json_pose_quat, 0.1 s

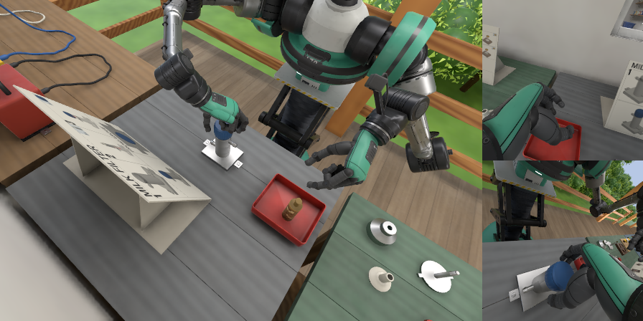R 476 -82 982, -1 1 -100, -67 74 2, 71, tips 15 4 124, 24 89 126, 6 90 125, -10 40 66, -21 39 60. L 509 185 1064, 36 -59 -72, -86 -52 0, 25, tips 15 -19 124, 15 -74 125, 6 -44 74, -10 -40 66, -22 -39 60. Base. Camera 825 174 1480, -49 -26 -83, -58 81 9
{"right": {"position": [0.476, -0.082, 0.982], "rotation": [0.001, 0.361, -0.933, -0.008], "gripper": 0.071, "thumb": [0.015, 0.004, 0.124], "index": [0.024, 0.089, 0.126], "middle": [0.006, 0.090, 0.125], "ring": [-0.010, 0.040, 0.066], "little": [-0.021, 0.039, 0.060]}, "left": {"position": [0.509, 0.185, 1.064], "rotation": [0.185, 0.808, -0.456, 0.324], "gripper": 0.025, "thumb": [0.015, -0.019, 0.124], "index": [0.015, -0.074, 0.125], "middle": [0.006, -0.044, 0.074], "ring": [-0.010, -0.040, 0.066], "little": [-0.022, -0.039, 0.060]}, "base": [0.000, 0.000, 0.000]}

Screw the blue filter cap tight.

{"right": {"position": [0.476, -0.083, 0.982], "rotation": [0.003, 0.562, -0.827, -0.008], "index": [0.024, 0.089, 0.125], "middle": [0.006, 0.089, 0.125]}, "left": {"position": [0.509, 0.185, 1.065], "rotation": [0.185, 0.808, -0.457, 0.324], "ring": [-0.010, -0.040, 0.065]}}
